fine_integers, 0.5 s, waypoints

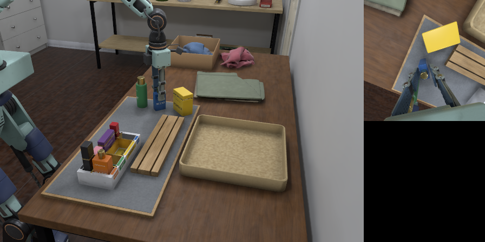R 562 243 863, 0 1 -100, 63 -77 0, 33. Camera 866 -873 1420, -16 85 -51, 98 20 2
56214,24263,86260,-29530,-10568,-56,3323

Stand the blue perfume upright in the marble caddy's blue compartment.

56141,23894,87086,-29523,-10577,-71,1823
